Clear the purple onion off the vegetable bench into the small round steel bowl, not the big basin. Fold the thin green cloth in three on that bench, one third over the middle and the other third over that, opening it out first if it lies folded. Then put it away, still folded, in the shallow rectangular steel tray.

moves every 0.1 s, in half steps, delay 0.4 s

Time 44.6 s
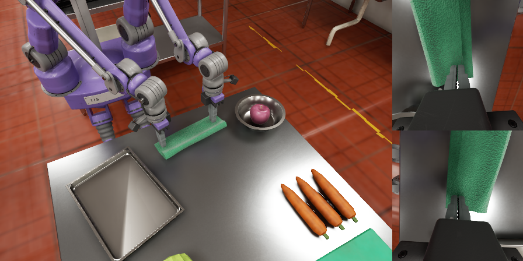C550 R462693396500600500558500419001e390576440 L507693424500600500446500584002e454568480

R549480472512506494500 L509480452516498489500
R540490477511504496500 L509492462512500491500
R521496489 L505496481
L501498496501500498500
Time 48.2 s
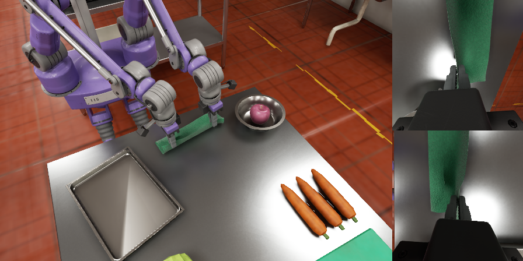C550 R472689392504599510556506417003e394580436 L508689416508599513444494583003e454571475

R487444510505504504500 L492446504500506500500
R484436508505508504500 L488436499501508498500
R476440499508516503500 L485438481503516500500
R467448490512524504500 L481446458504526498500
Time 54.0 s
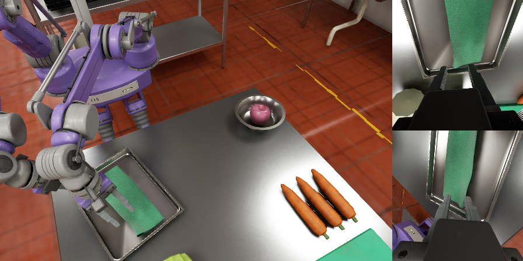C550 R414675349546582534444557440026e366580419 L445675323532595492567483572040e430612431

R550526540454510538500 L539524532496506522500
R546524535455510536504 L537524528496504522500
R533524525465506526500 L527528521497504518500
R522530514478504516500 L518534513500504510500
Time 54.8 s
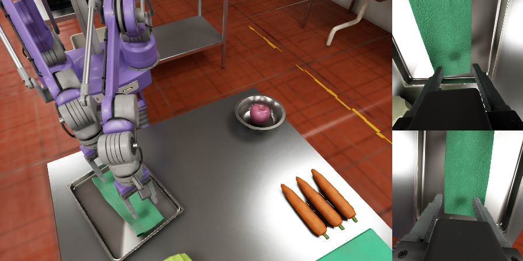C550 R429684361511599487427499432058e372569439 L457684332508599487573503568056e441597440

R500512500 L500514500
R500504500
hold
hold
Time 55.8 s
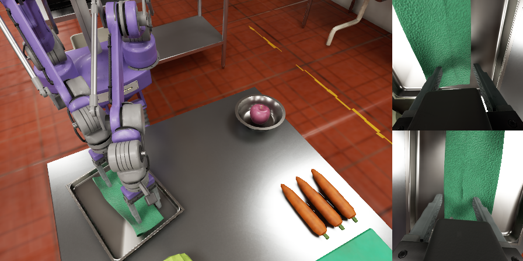C550 R430693361509598484426496433058e376571435 L458693332506599486574505568059e442599439

R506502505 L506502505500500500490
R506502505500500500490 L508502503500500500496
R506502505500500500490 L508502503
R506502505500500500497 L506502505500500500493
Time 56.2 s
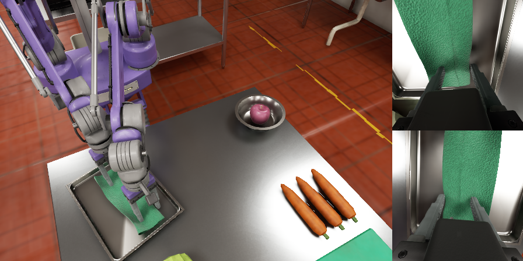C550 R430693362509598485426496433044e376572435 L458693333506599487574505568042e442599439

R506502505 L506502505
R505504504500500500497 L506502505500500500497
R505502504 L505502504
R505502504 L504504501
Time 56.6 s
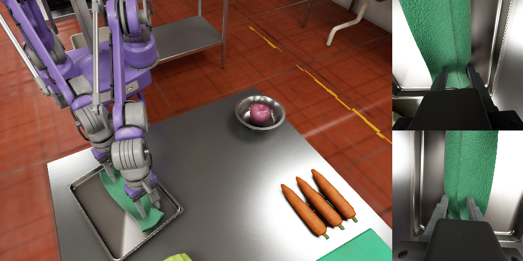C550 R432692363508598484426495433031e376571436 L459693334505599486574505567030e443598440

L504502501
hold
hold
L500502500500500500503
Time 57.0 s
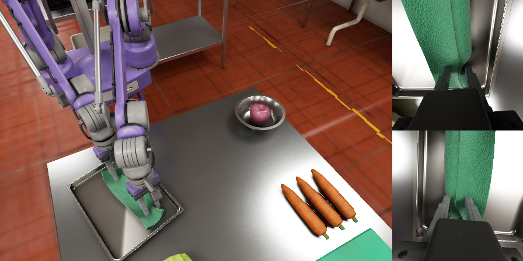C550 R432692364508598484426495433028e377571436 L460693335505599486574506567027e444597440

R500502500501500498504 L500504500500500500506
L498502499
R498504499500500500509 L497502498501500498510
R498504496 L496504495
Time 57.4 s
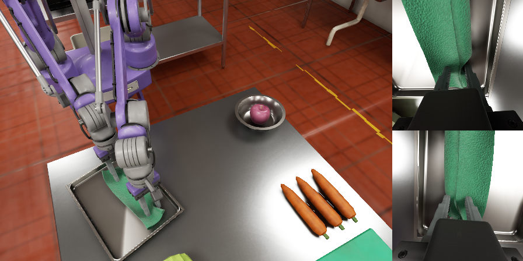C550 R433693364508598484426495433028e377571436 L460693335505599486574506567027e444597441

R496502495501500498506 L496504495500500500506
R495502494 L495502494500500500500
R495502494501500498506 L495504494501500498506
R495502494 L495504494
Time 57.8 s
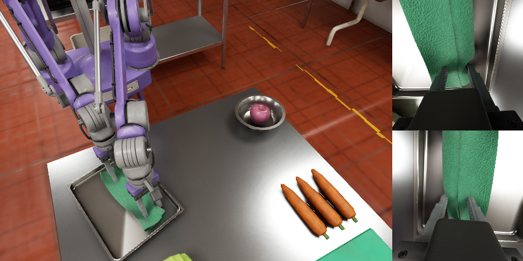C550 R432693364508598484426495433037e377571436 L460693335505599486574505568038e443598440

R494502495502500501505 L496504495500500500505
R494502495 L496502495
R496502495501498498504 L496504495500500500504
R496502495 L495504494
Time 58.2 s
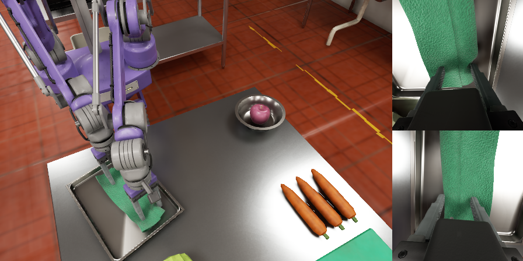C550 R431693363509598484426496433049e376571436 L459693334506599487574504567050e443599439

hold
hold
hold
R498484499 L500484497
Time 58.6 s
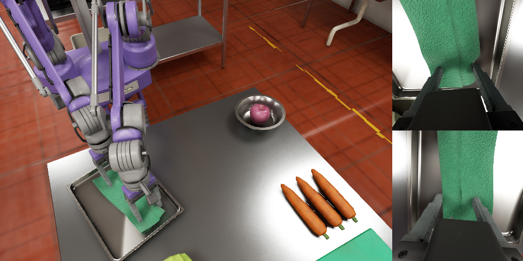C550 R430693362510598485427497432058e376571435 L458693333506599487574504567058e442600439

R497462498501500498500 L498462496500498497500
R487452490511498488500 L488450489500498493500
R473452482524494478500 L476450479502496487500
R457458470538490466500 L461454463505494476500
R448462463548488456500 L452462454506492469500
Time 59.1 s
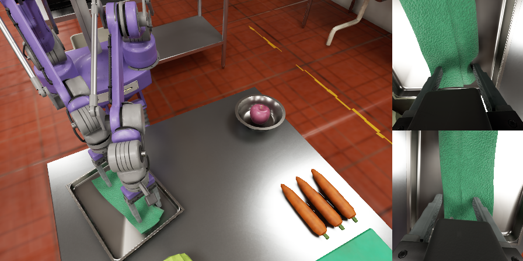C550 R430691361510598485427497432058e375571436 L458691332506599487574504567058e442599439

R454468465542490461500 L457472457502494474500
R468476476528492473500 L471480473502496481500
R486488492514496485500 L488488489
hold
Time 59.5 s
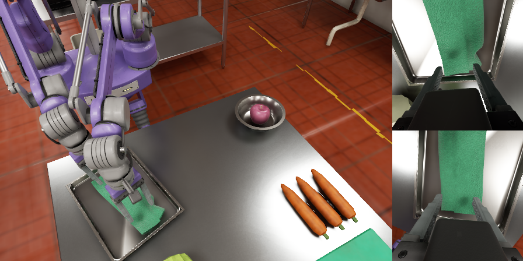C550 R424681358525597503431520431058e370570435 L453680328517598490572495570058e437602437

L500500500
hold
R500500500
hold
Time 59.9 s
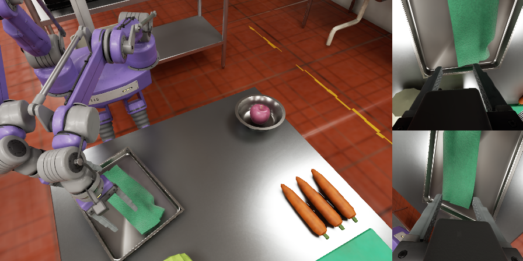C550 R417676352545586526443550435058e366575424 L446676321531595493567483572058e430616430

R503502502502508504495 L503502502499490502495
R507504508506522509500 L510504507497474508500
R512508514509540514485 L519508512492450517487
R519510522513558522500 L527512518487426523500
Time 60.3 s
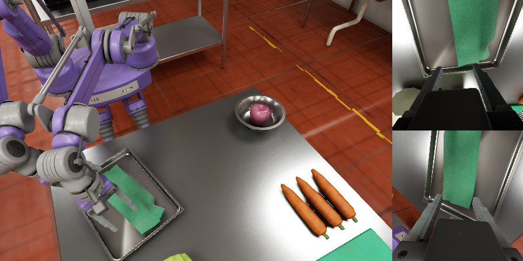C550 R417676353545586526443549435058e366575425 L446676321531595492568484572058e430616430

R523512525517572528488 L531514521484410528488
R524512528519578532500 L535512524484402531500
R523512530519580532489 L534512521484398531489
R523514530519582532500 L534512518484398531500
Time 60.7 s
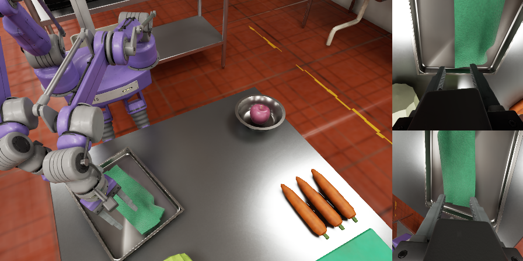C550 R419677355542588521426547452043e367573429 L449677323524597496546492589043e434616430

R521514531519582532489 L535512517483398532489
R523512530519580532500 L537512518483400532500
R519514527517570528500 L532514514487412528500
R514516521511554521500 L523516510491432521500
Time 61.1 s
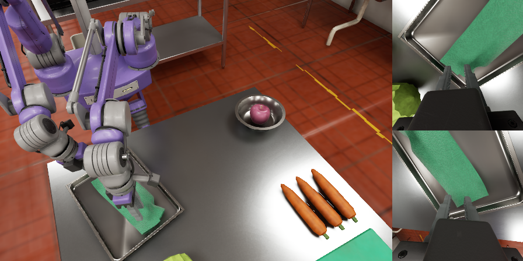C550 R424680361530595512405529510020e369570435 L456680328505600495473506596020e443606435

R508526513508534513500 L514526505495458514500
R502542507504514505500 L508540503496482505500
R502546501502504501503 L503544500500496500503
R500536500501500498503 L500536500500500500503
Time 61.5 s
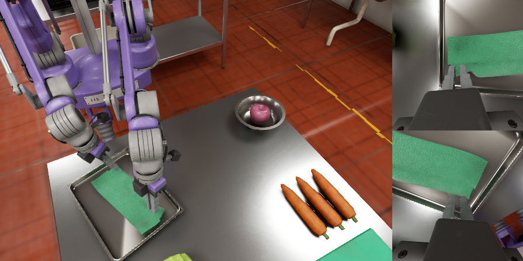C550 R428682367516598511418507558008e372571435 L463682331491598483420504560008e448598441

R500522500501500498503 L500524500500502500503
R500508500500500500497 L500510500500502500495
L501504498500504500500
R500504500 L504504495500510500500
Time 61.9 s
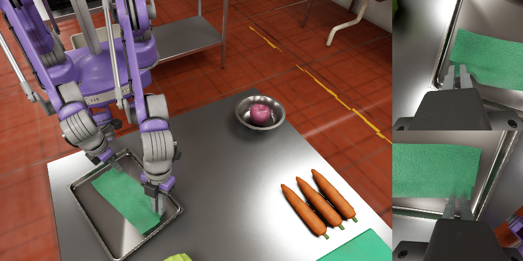C550 R430691368512599512428500570008e376574431 L465691332490597478410500543009e449598441

R500504500500500500497 L508504493501516498500
R500504500 L508504493501516498500
R500504500500500500506 L508504493500516500500
R499504502 L509504492500516500500
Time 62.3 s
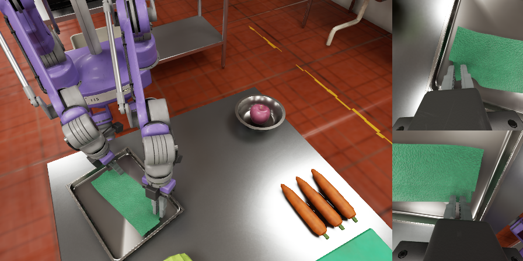C550 R429693369512598513428500570003e377574430 L465692332489597478410500545004e450599441

L509504492500516500500
L508504493500518500500
R499504502 L508504493498514499500
hold
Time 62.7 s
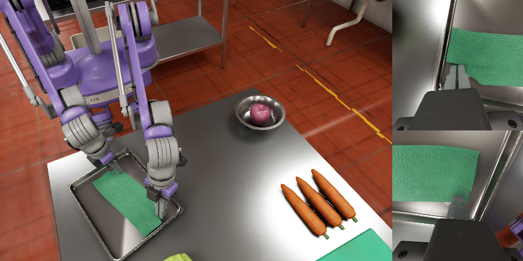C550 R429693369512598512428500570000e376574431 L466692331486597480417500556003e451602439

hold
hold
R500486497 L501486498
R496468492498502503524 L495468496500498500523
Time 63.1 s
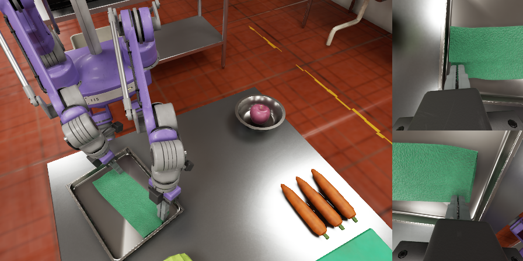C550 R429693369512599512428500570001e376574431 L467692330484597481423500564002e452605438

R485464471483514520500 L476462489494488505500
R473470449469526537538 L456466482486476509538
R474478445468528539500 L456478482484474511500
R479486454473524532500 L465488483487480508500
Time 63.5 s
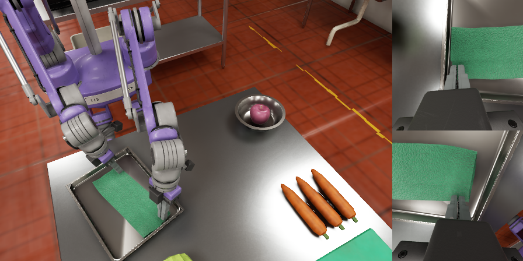C550 R429690369512599512429500570002e376574431 L468690329484597481423500564002e452604438

R488494473484514518500 L478494489492488504500
hold
R498500499
hold
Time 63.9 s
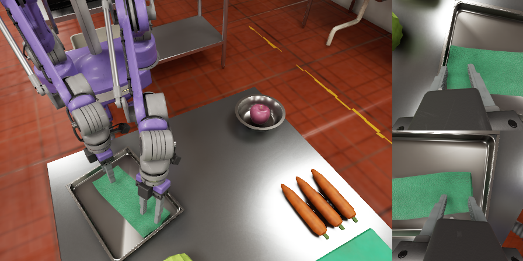C550 R424685359488599493442499582040e377572434 L460684326482594470414500551040e449598442

R500502500 L500504500
R500520500 L502520501
R500536500500498500500 L502536501
R500540500 L503540500
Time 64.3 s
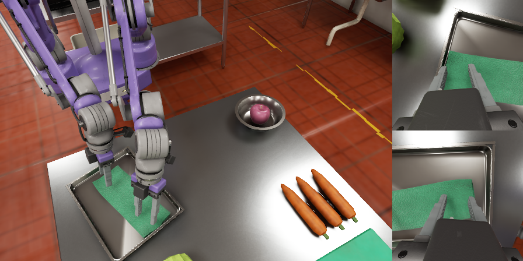C550 R423684357483598489445500584040e378573434 L458684325482593467412500548040e448596443

R500532500 L503532500
R500518500 L502518501
R500506500500500500492 L499506502500498500492
R501502498 L496502502
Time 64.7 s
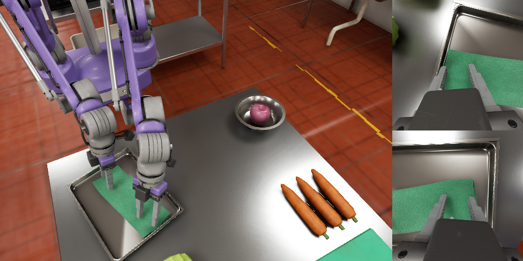C550 R423689357483598489445500583040e379575432 L458689325482593467412500548040e448597442

R504502495500500500490 L493502502502500501490
R506504492500500500490 L493502502502500501490
R506502492500500500490 L493502502500500500490
R505502494500500500490 L492502504500500500490
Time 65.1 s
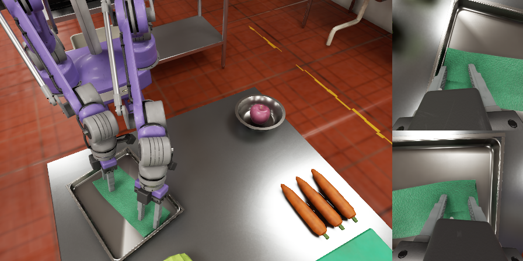C550 R423692357483598489445500583040e381576430 L458692325482593466412500547039e448598441

R503504492500500500490 L492502504500500500490
R504502491500500500492 L493502502500500500493
R506502492500500500494 L492502501501502498494
R506504492 L490504503
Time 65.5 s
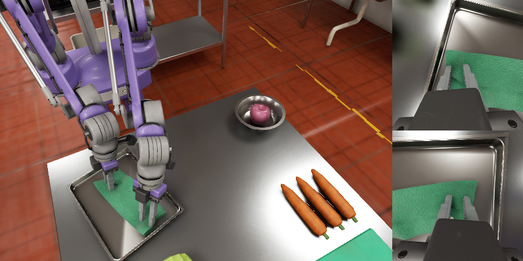C550 R424692356483598489445500583017e381577430 L457692326482593467412500547015e448598441

R505504494 L490504503500500500500
R502502494 L494502501
hold
R501502498 L498502499
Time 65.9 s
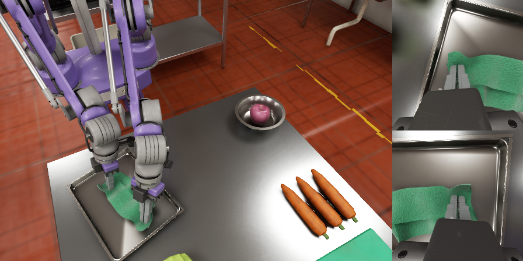C550 R425692354482598489445500583002e382578429 L455692327483593467412500548002e447597442

R501500498 L498498499
R501490498 L498490499
R500480500 L500482500
R499484502 L500484500
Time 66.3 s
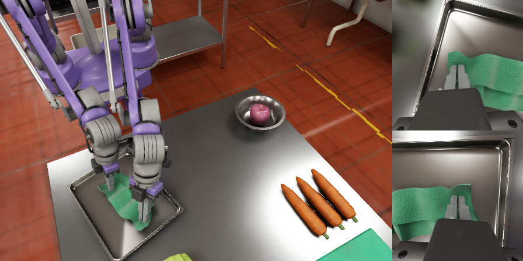C550 R425692353483598489445500583002e382578428 L454692327483593467412500547002e447596442

hold
hold
hold
R498492503505496494500 L504492498508504496500
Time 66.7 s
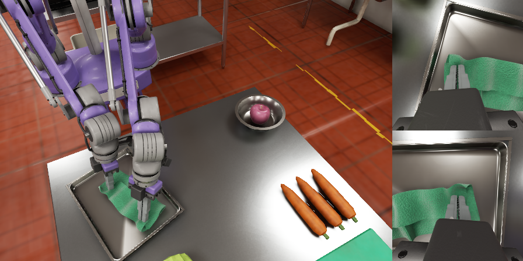C550 R425689353483598489445500583002e382577429 L454689327482593467412500547002e447595443

R497482508508492486500 L508482499513508492500
R496480509509492484500 L508478496516510492500
R496482509510492487500 L508482496514508491500
R496488505506494492500 L507490498509504494500
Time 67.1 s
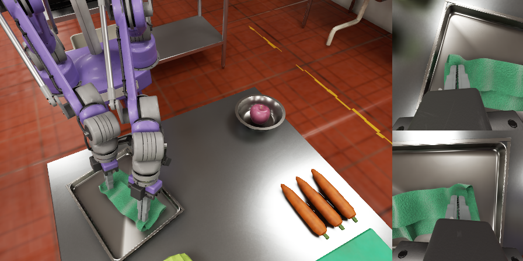C550 R425689353483598489444500583002e381577430 L454689327483593468412500548002e447595443

hold
R502500501
hold
hold
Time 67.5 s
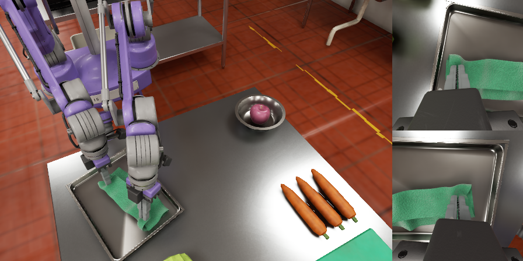C550 R424685355494600495439500579002e377573432 L456684326487597479415500553002e446601439

hold
R507502510 L508500509
R514502521 L520502517
R518504526 L524506521499500502500
R519508525498500503500 L524508521496500502500
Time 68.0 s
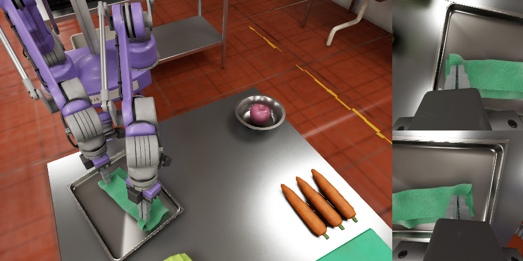C550 R424685355494600495439500579002e377573432 L456684326487597480415500553002e446601439

R517512520495500506500 L521512519493500502500
R514516518494500508500 L517516518491500506500
R512516517493500510500 L515516514491500506500
R512514514494500508500 L512514511492500507500
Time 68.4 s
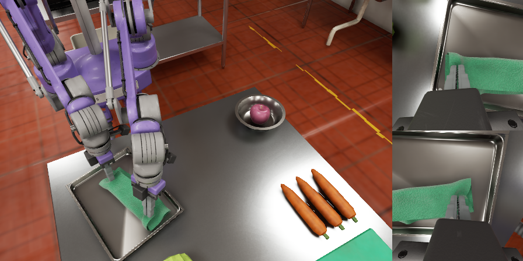C550 R427685359494600495439500579002e377573433 L460685329486597479415500553002e448598441

L507510508
R500502503500500503500
hold
hold
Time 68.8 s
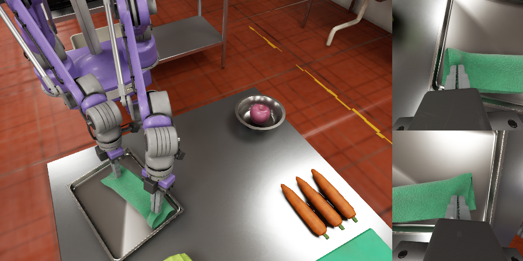C550 R430689364488599490439501579002e381574434 L464688333483595472415500553002e450594445

R507500510500506500500 L503498502498506499500
R515500519500512500500 L504498505498512499500
R519500525500514500500 L505498506500514500500
R516500525500512500500 L505500506500514500500
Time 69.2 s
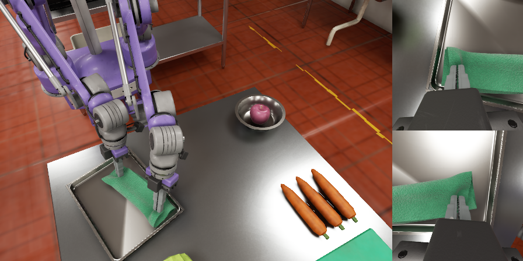C550 R431689364486598489439500579002e381574434 L464689334481594471415499553002e451594445

R513506522500508500500 L509506512
R511510518 L509510514500502500500
R507506510 L507506510
R502502504
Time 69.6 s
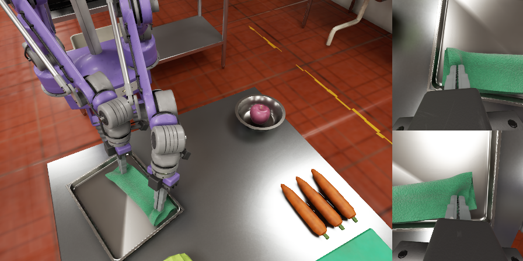C550 R434689368485598490446500584002e382574435 L465689335479594473420500560002e452594445

hold
hold
R502508501 L502510501
R502514501 L502516501
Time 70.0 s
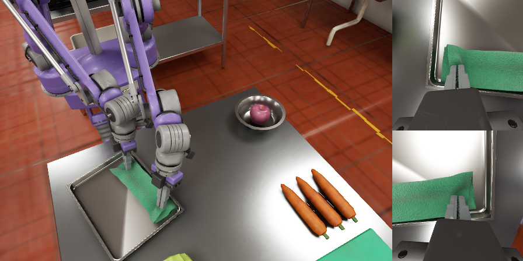C550 R436691371485598490448500585002e383574436 L466690337479594473422500562002e452593446

R502510501 L503512500
R500504503500500500506 L503504500500500500506
R499504504 L504504498
R496504505502500501510 L506504495500500500510
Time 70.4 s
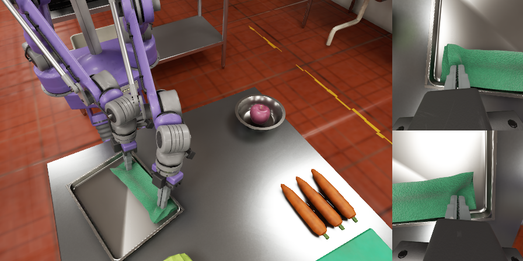C550 R436692371485598491448500585002e384575435 L467691338479594473422500562002e452593446

R496504505 L506504495
R496504505500500500506 L506504495501500498506
R496504505 L506504495
R496504505500500500506 L506504495500500500506
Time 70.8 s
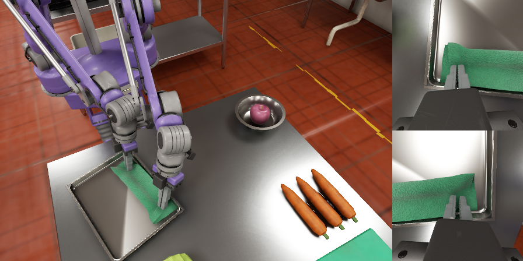C550 R436692372485598490448501585011e384575435 L467692337478594473422500562009e453594445

R498504506 L506504495
R498504506 L506504495
hold
R499504502 L502504497
